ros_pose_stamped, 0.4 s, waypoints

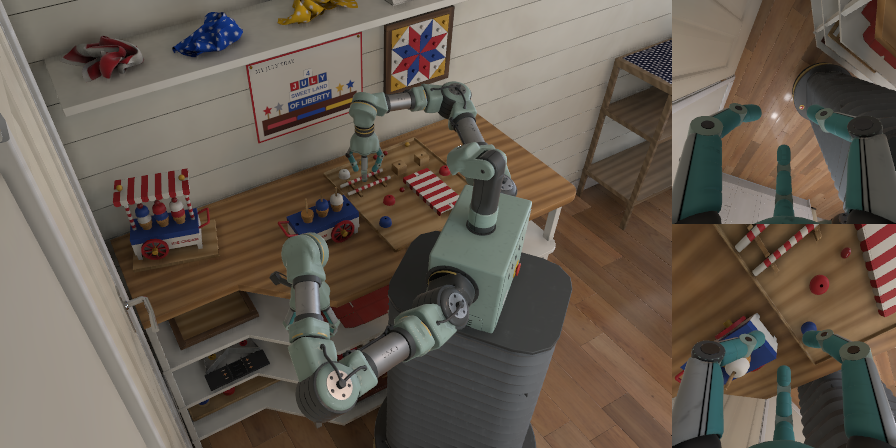R 471 -334 190, 0 0 -100, -99 14 0, 49, tips 0 -33 147, 28 17 147, -28 16 147. L 303 336 278, 0 0 -100, 42 -91 0, 60, tips 0 38 147, 33 -18 146, -33 -19 147. Base. Camera -163 1065 1395, 35 -64 -68, -90 -44 -4
right_pose: {position: {x: 0.4714, y: -0.3336, z: 0.1896}, orientation: {x: -0.656, y: 0.754, z: -0.001, w: 0.001}}
right_gripper: {position: 0.0494}
right_thumb: {thumb_x: 0.0000, thumb_y: -0.0331, thumb_z: 0.1468}
right_index: {index_x: 0.0282, index_y: 0.0165, index_z: 0.1470}
right_middle: {middle_x: -0.0281, middle_y: 0.0160, middle_z: 0.1468}
left_pose: {position: {x: 0.3034, y: 0.3362, z: 0.2785}, orientation: {x: 0.976, y: 0.218, z: 0.001, w: 0.001}}
left_gripper: {position: 0.0596}
left_thumb: {thumb_x: 0.0000, thumb_y: 0.0380, thumb_z: 0.1468}
left_index: {index_x: 0.0328, index_y: -0.0184, index_z: 0.1462}
left_middle: {middle_x: -0.0326, middle_y: -0.0190, middle_z: 0.1467}
base: {forward: 0.0000, left: 0.0000, turn_left: 0.000}

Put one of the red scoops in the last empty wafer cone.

right_pose: {position: {x: 0.3922, y: -0.4768, z: 0.1537}, orientation: {x: -0.482, y: 0.876, z: 0.000, w: 0.000}}
right_thumb: {thumb_x: 0.0000, thumb_y: -0.0332, thumb_z: 0.1468}
right_index: {index_x: 0.0280, index_y: 0.0166, index_z: 0.1471}
right_middle: {middle_x: -0.0281, middle_y: 0.0159, middle_z: 0.1469}
left_pose: {position: {x: 0.3036, y: 0.3359, z: 0.2785}, orientation: {x: 0.976, y: 0.218, z: 0.001, w: 0.001}}
left_gripper: {position: 0.0598}
left_thumb: {thumb_x: 0.0000, thumb_y: 0.0383, thumb_z: 0.1460}
left_index: {index_x: 0.0332, index_y: -0.0185, index_z: 0.1463}
left_middle: {middle_x: -0.0328, middle_y: -0.0185, middle_z: 0.1463}
